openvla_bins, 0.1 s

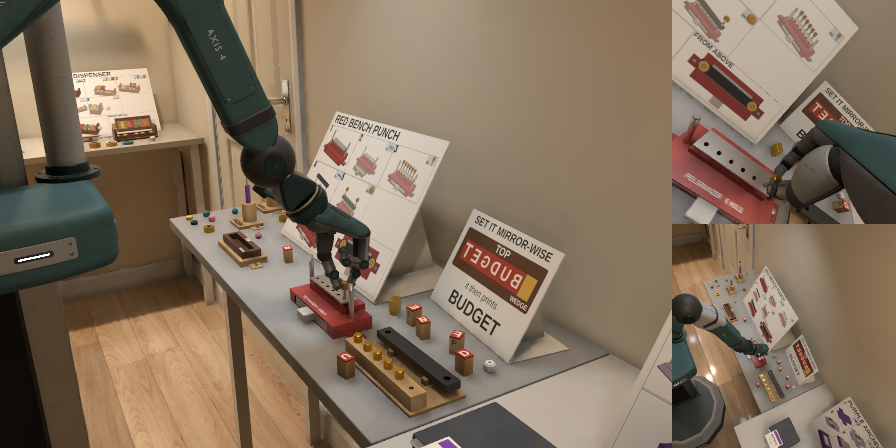R 13 88 974, 3 95 32, 93 -14 34, 1, tips 15 36 125, 16 59 126, 6 44 66. Base. Camera 474, -3 -95 -32

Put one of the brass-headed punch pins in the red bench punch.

128 128 128 128 128 128 0 128 128 128 128 128 128 128 128 128 128 128 128
